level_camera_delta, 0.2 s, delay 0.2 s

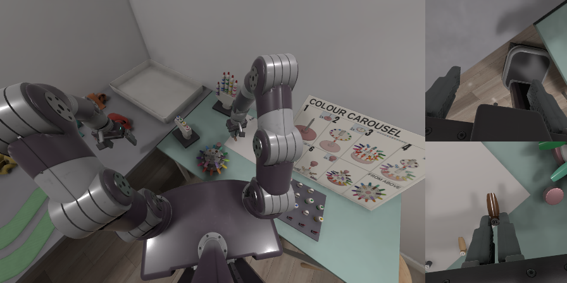R 121 672 438, 0 100 1, -95 0 -33, 11. L -409 561 316, 0 100 1, 99 0 14, 94. Base. Camera 744, 0 86 50, 100 0 0

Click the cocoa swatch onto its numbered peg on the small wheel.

R452486466499407500489 L500500500 B500500500
